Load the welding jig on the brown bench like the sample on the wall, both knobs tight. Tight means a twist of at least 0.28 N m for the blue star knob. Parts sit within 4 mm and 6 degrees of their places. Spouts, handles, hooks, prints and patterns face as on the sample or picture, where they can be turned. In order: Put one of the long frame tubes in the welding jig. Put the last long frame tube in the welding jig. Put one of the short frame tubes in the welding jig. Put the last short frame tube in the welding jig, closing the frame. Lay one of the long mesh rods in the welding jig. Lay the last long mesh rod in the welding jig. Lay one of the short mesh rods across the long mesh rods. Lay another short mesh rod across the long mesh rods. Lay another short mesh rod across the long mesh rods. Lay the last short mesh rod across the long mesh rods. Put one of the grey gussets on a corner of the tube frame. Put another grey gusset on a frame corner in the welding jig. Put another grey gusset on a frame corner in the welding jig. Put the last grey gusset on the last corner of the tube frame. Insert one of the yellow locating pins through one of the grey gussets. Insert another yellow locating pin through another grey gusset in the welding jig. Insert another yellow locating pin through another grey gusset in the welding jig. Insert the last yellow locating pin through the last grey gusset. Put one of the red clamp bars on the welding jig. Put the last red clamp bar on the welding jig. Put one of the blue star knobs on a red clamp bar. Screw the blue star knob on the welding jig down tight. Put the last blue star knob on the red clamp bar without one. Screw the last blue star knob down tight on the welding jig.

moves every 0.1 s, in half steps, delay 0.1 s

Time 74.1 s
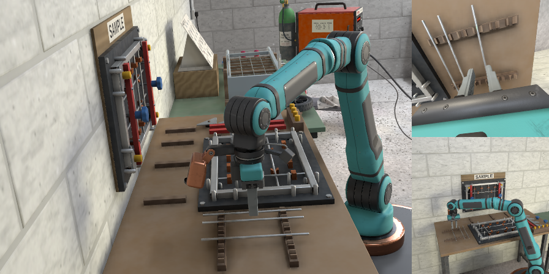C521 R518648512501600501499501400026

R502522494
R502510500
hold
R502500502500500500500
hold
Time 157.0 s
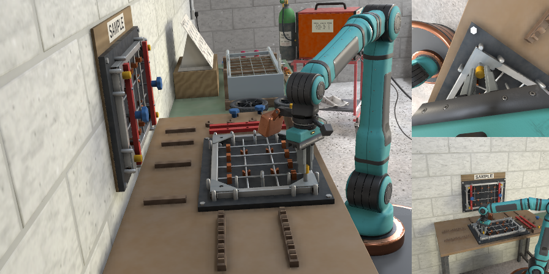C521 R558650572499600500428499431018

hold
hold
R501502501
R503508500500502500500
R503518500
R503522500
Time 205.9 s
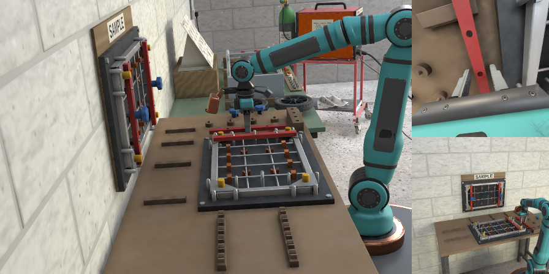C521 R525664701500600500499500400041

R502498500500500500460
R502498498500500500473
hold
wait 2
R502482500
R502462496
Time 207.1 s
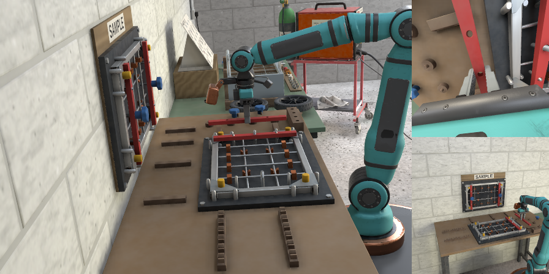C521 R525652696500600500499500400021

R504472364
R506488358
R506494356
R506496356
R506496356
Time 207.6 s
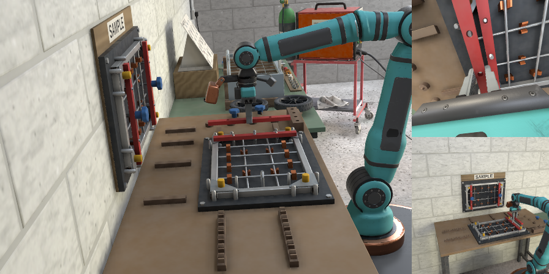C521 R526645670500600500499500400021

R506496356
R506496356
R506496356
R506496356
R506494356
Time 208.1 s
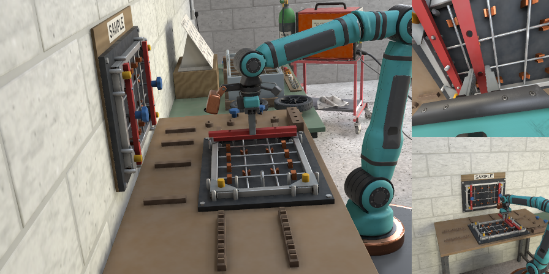C521 R527645640500600500499500400021

R506494356
R506494356
R506496356
R506496356
R506496358
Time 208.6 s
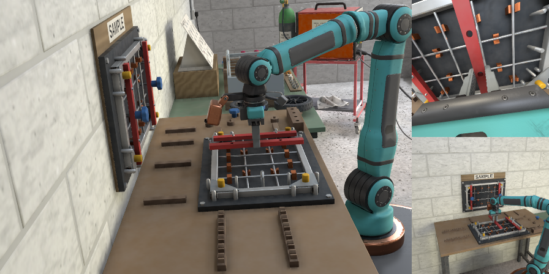C521 R528645611500600500499500400021

R506498362
R505500372
R505508396
R503512424
R504514458
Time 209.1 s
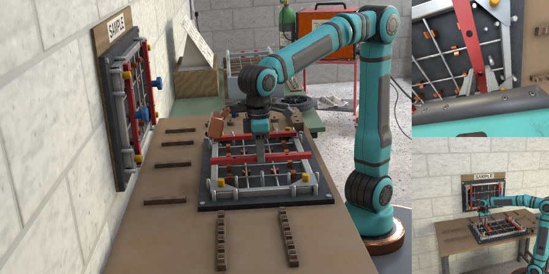C521 R529646584500600500499500400021

R502510480
hold
hold
hold
R502494502
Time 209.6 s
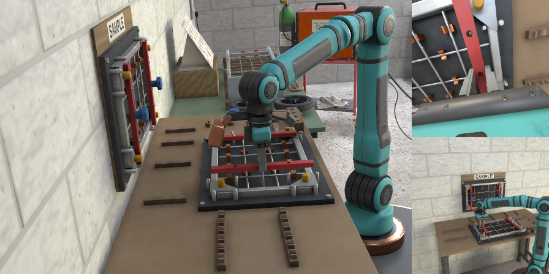C521 R529649578500600500499500400021

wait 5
R502494504
hold
hold
hold
hold
R504500502
R504508502500502500500
R504516502
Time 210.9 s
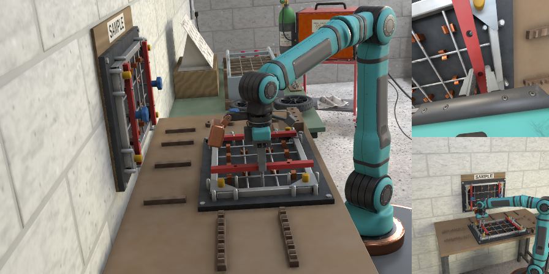C521 R529649579500600500499500400021

R502518502
R502516502
R502508502
R502502502
hold
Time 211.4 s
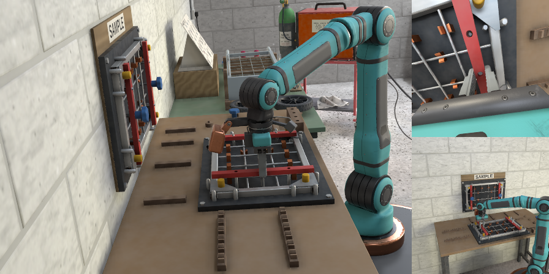C521 R529653579500600500498500400021

hold
hold
R502500500
R502506500
R502512500
R502512502
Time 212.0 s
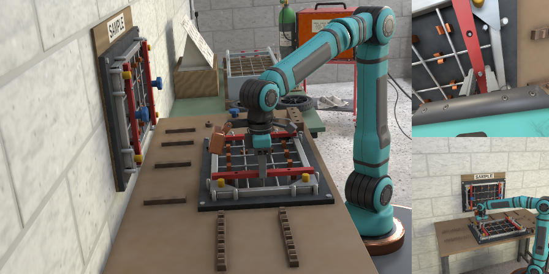C521 R529655578500600500498500400021

R502510502
hold
R502500502
hold
hold
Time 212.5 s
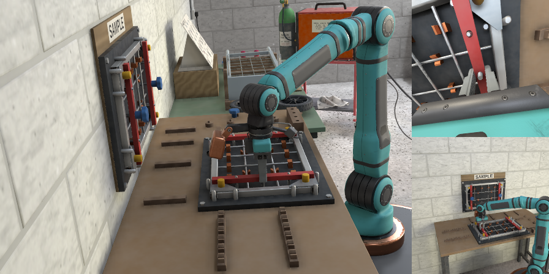C521 R529657579500600500498500400021

hold
R502498502500500500538
hold
hold
hold
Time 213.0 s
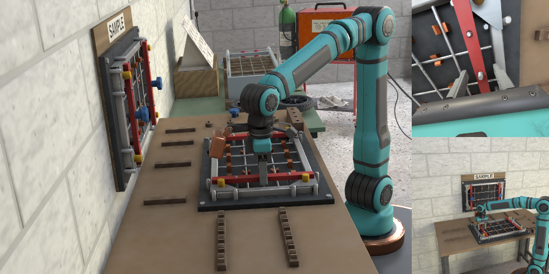C521 R529657579500600500498500400059

hold
hold
R502484502
R502468504
R504446518500496500500
R505436540500492500500
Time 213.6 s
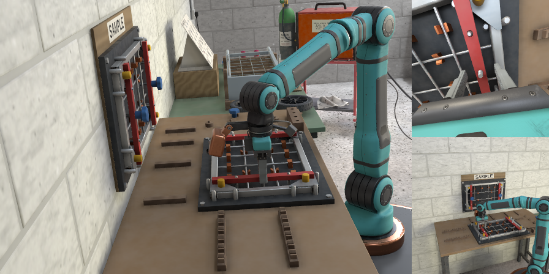C521 R529655579500600500498500400059

R507444576500486500500
R510460610500482500500
R512480632500478500500
R514490643500476502500
R513498645500474502500
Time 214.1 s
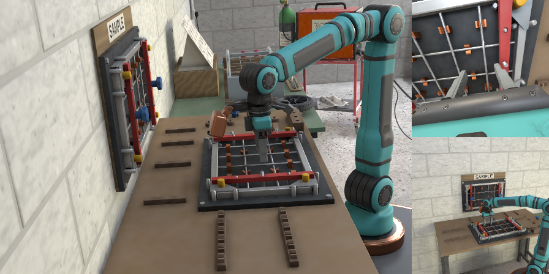C521 R530646597500600500509500400059

R514498646500474500500
R513498645502474500500
R511498647502474500500
R512500646502474500500
R513500646502474501500
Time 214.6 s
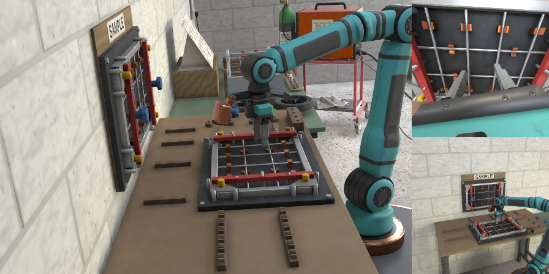C521 R532646626500600499528499404059

R514500646502474501500
R513498646502474501500
R512498646502474501500
R512500644502474501500
R511500645502474501500
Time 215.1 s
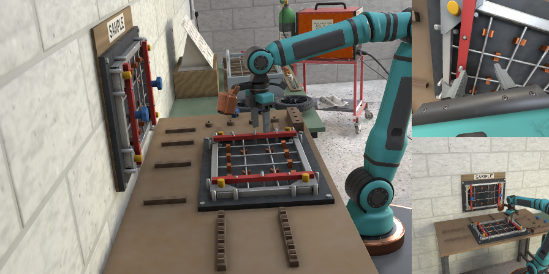C521 R535647656500600499545499411059

R512498646502474501500
R512498648503474499500
R512500647503474499500
R512500646503476499500
R511500647503476500500
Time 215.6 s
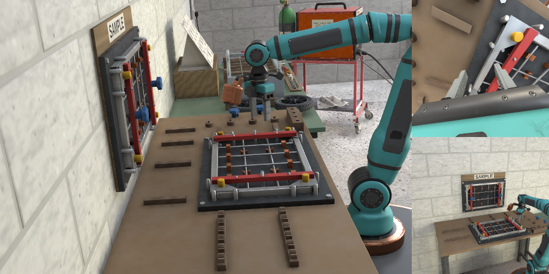C521 R537647686500600498561499420059

R512498647503474500500
R511498648503474500500
R513498647503474500500
R513500647503474500500
R512500646503474500500
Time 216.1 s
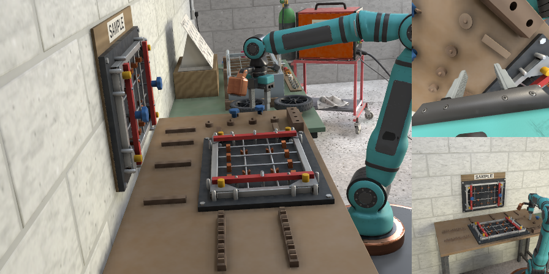C521 R539647715500600498574499433059

R512500647503474500500
R512500648503474500500
R511500647502474499500
R512504643502476499500
R510510634502478499500
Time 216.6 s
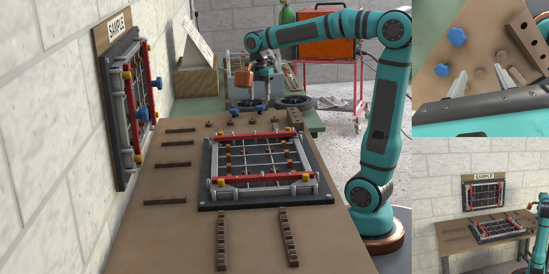C521 R541647745499600499585500447059

R510522606503482498500
R506530577504488500500
R503528541502492499500
R503520519
R500510504
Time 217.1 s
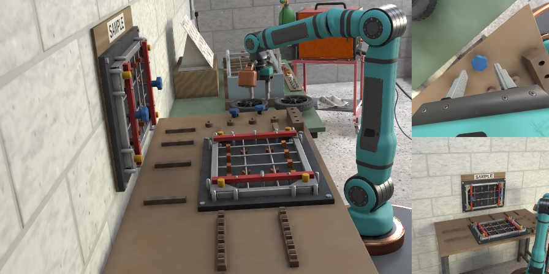C521 R543652763500600499590500457059

hold
hold
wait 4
R502498495
hold
hold
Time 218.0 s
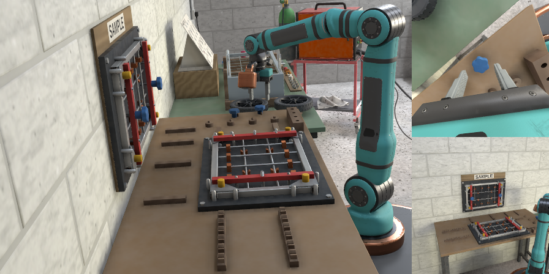C521 R542653763500600499590500457059

hold
R501496497
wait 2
R504512498
R504528498502496499500
R504546498
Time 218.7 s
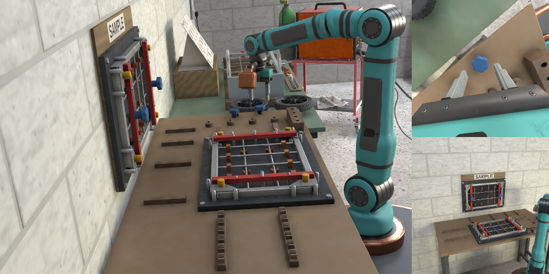C521 R543654763500600499590500457059

R501552497
R501544497
R501530497
hold
R502504499
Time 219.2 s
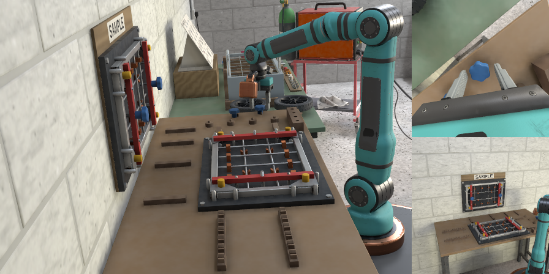C521 R543663763501600500591499459059

hold
hold
hold
R501498497501500502460
R501498497501500502460
R501498497500500500460
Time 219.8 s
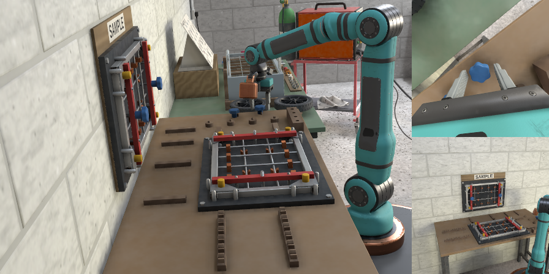C521 R543663763500600500591500459047

R502496499500500500460
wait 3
R501498497
hold
hold
R503480497
R503458497
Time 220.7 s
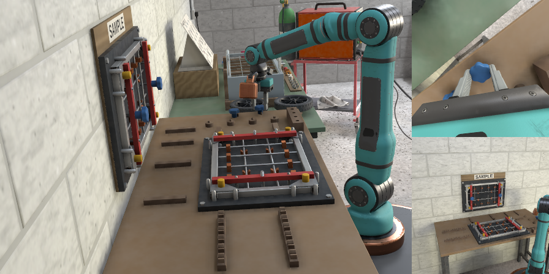C521 R543663763500600500591500459039

R501422493500498500500
R501398482500492500500
R495390460500480500500
R493402435500466500500
R492434417500456500500
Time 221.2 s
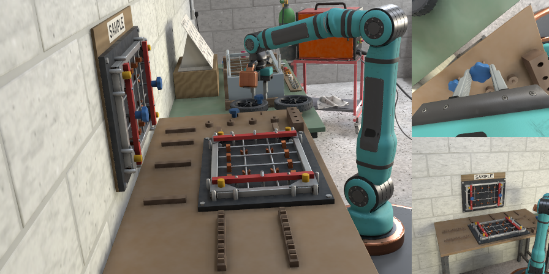C521 R542649760500600500593500462039

R491464408500452500500
R490486403498450501500
R489496402498450500500
R489498403498448500500
R489498402500448500500
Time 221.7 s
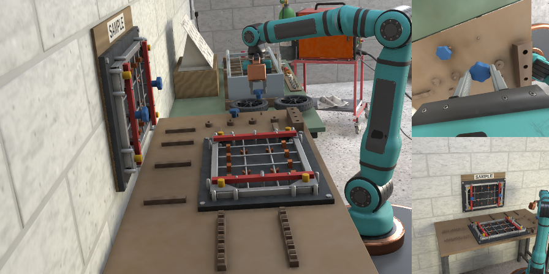C521 R540640742500600500600500495039

R490498404500448500500
R489498405500450502500
R490498405498450502500
R489498404498450501500
R489496404498448499500
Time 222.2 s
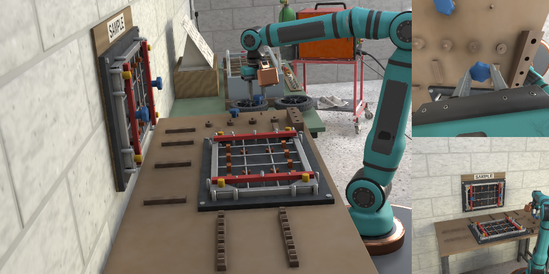C521 R538641723500600501595500531039

R490498403500448500500
R490498403500450500500
R490498403499450502500
R489498404497450500500
R490498404497448500500
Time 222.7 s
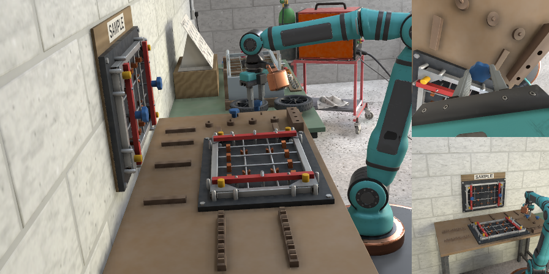C521 R535641703500600501578499563039

R488498404499448499500
R490498403500448500500
R490498403500450500500
R489498406498450501500
R488500408498452501500
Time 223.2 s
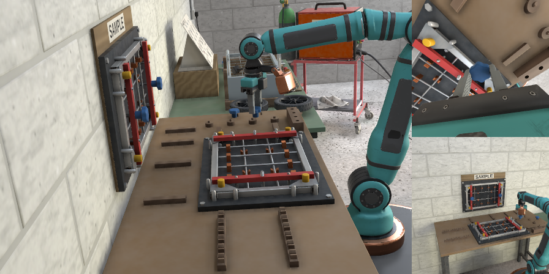C521 R532641683500600501550499587039

R488502412498454501500
R492508426500460500500
R495514445500470500500
R498518468498482501500
R499514486
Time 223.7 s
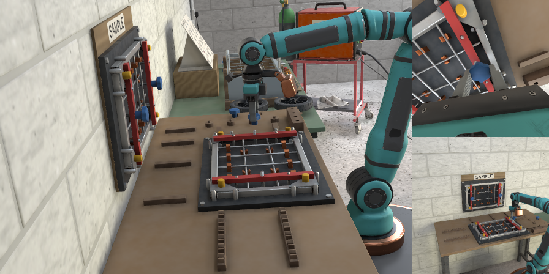C521 R530642667500600501521499598039

R501508496
R502502500500500500500
hold
hold
hold
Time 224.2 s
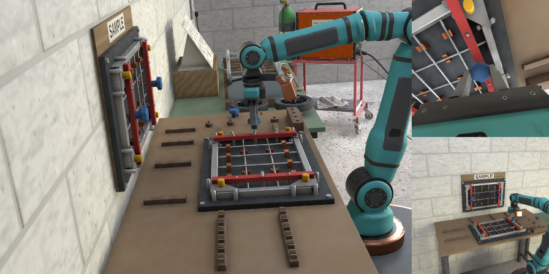C521 R530644665500600500518500598039

hold
hold
R502498502
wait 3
R502504500
R502510498
R502518498
R502520498
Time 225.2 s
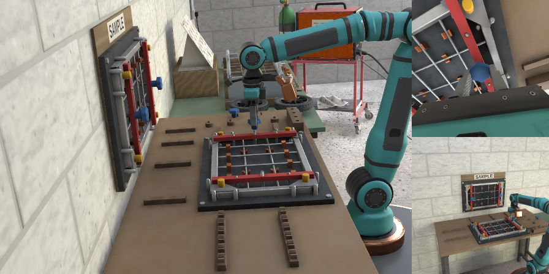C521 R530645665500600500518500598039

R502518500
R502518500
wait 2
R502508500
R502498500
R502494500
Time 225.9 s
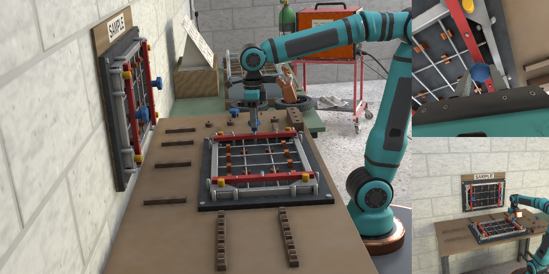C521 R530646665499600500518500598039

R500496500
R502500500
R502506500
R502508500
hold
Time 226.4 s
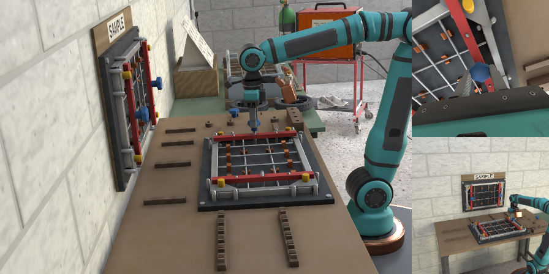C521 R530646665500600500518500598039

hold
hold
R502500502
R502504502
R502506502
R502506502
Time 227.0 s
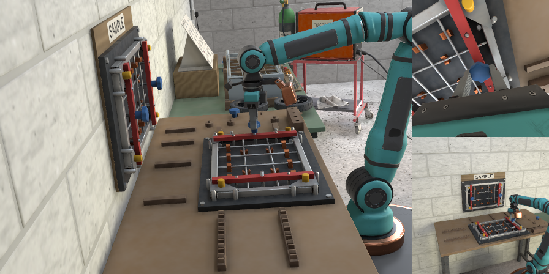C521 R530648665500600500518500598039

hold
hold
R502502500502542500500
R502502500500586500500
R502502500500622500500
R502504499500634500500
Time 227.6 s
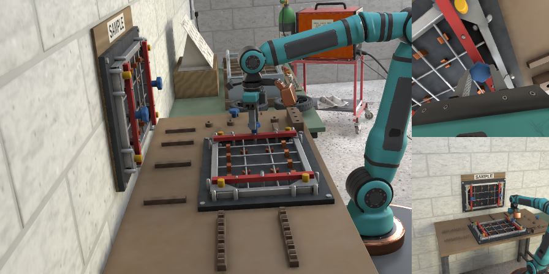C521 R530648665500600500535500594039

R502504499500636500500
R501504499500638500500
R501504498500638500500
R501504498500638500500
R501504498500638500500
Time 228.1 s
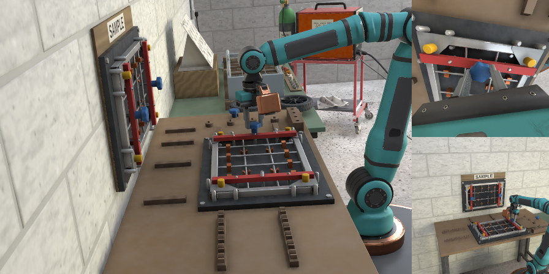C521 R530648665499600500597500525039

R502504498500638500500
R502504498500638500500
R501504497498638501500
R501504497498638501500
R500504497498638501500
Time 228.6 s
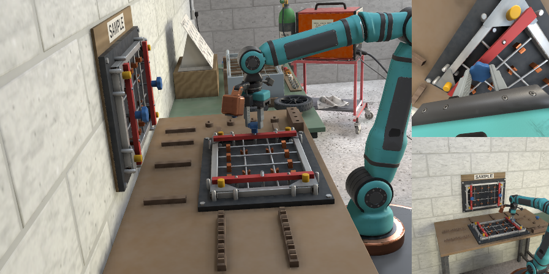C521 R530648665500600500575500434039

R500502497499638502500
R499502497499638502500
R501502498499638502500
R500502498500638502500
R500502498498638502500
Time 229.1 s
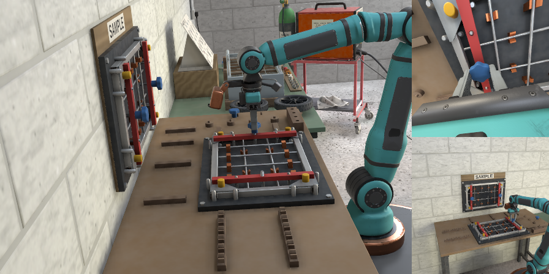C521 R530648665500600501487501401039

R499502498499638503500
R499502498499638503500
R499502498498638501500
R498502499499640502500
R500502500499640502500
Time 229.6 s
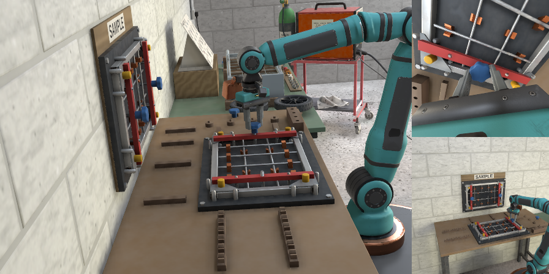C521 R530648665500600500411500455039

R500502500499638502500
R500502500500638502500
R500502500500638502500
R500502500501638502500
R500502500501638502500
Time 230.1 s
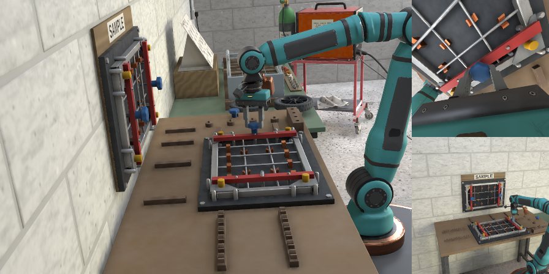C521 R530648665500600500413500549039

R500502500501630502500
R500502500502594501500
R500502500502552501500
hold
hold
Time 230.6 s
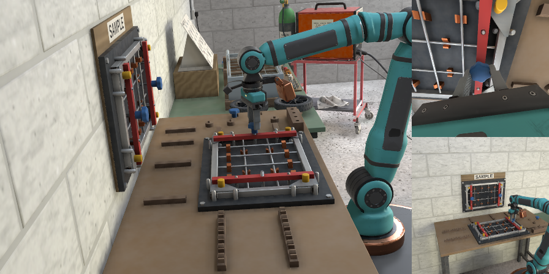C521 R530648665500600500473500596039

hold
hold
R500502500502502500514
hold
hold
hold
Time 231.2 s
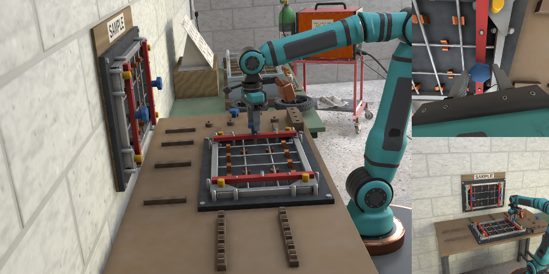C521 R530649665500600500476500597053

hold
R502498500
hold
hold
R502498500500454502500
R502498500500410500500
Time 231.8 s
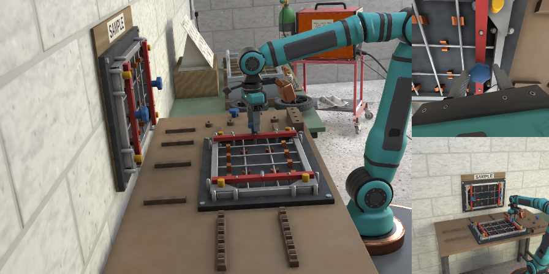C521 R530649665500600501475500597053

R500498500500372500500
R500498500500362500500
R501498498500360500500
R501498499500360500500
R502496499500358500500
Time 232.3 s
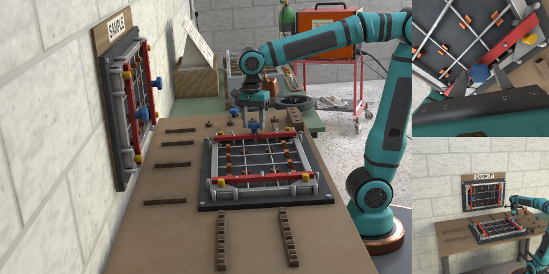C521 R529649665500600500410500543053

R500498500500358500500
R502498500500358502500
R502498498500360502500
R502498499499360502500
R501496498500360500500
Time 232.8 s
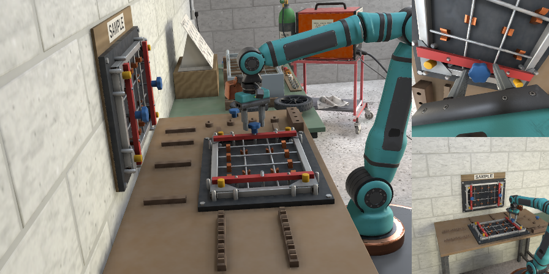C521 R529649665500600500416500446053

R501498498500358500500
R502498499500358500500
R504498500500358500500
R504498501500360500500
R504498500500360500500
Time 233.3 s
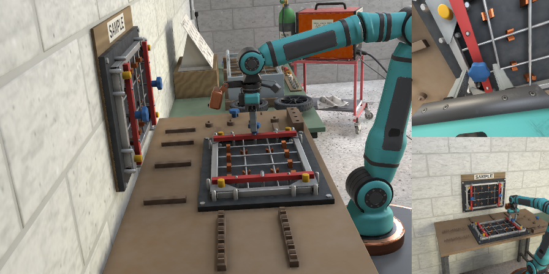C521 R529649664500600500501500400053

R502498500500360500500
R502496501500360500500
R502496501500360500500
R503496500498358499500
R503498500499358498500
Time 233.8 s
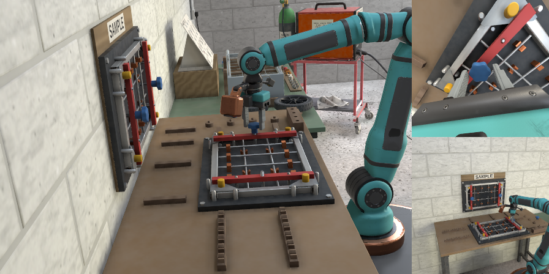C521 R530648664500600501584501446053

R503498501499358498500
R502498501500360500500
R502498502500360500500
R502498500500368500500
R502498501500404500500
